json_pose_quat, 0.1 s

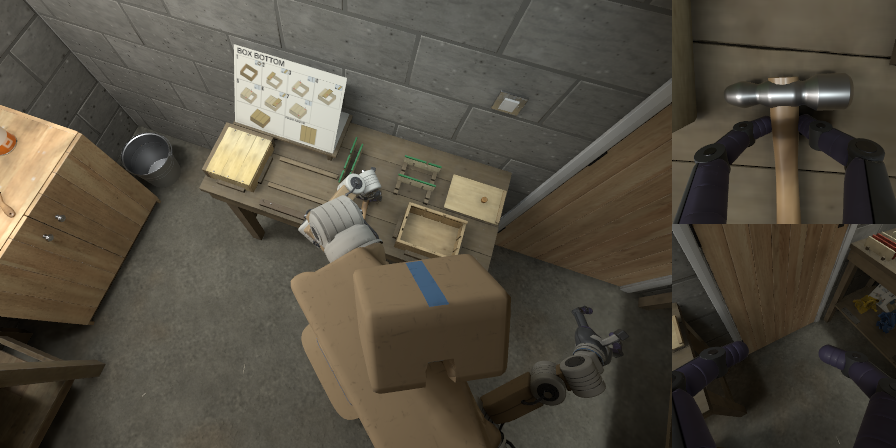R 520 -211 373, 81 12 -57, 14 -99 0, 60, tips 0 -39 138, 0 38 139. L 270 495 20, 12 13 -98, 73 -68 0, 18, tips 0 19 145, 0 -16 146. Base. Camera -95 62 1385, 15 28 -95, 87 -49 -1
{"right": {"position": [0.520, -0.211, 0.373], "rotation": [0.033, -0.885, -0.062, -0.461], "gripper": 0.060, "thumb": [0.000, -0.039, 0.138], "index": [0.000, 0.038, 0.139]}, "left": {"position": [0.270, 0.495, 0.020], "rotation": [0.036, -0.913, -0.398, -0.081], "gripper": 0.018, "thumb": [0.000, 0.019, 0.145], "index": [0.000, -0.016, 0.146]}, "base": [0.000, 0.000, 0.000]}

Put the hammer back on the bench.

{"right": {"index": [0.000, 0.038, 0.138]}, "left": {"position": [0.270, 0.494, 0.049], "rotation": [0.032, -0.913, -0.398, -0.078], "gripper": 0.003, "thumb": [0.000, -0.008, 0.132], "index": [0.000, 0.023, 0.122]}, "base": [0.000, 0.000, -0.001]}
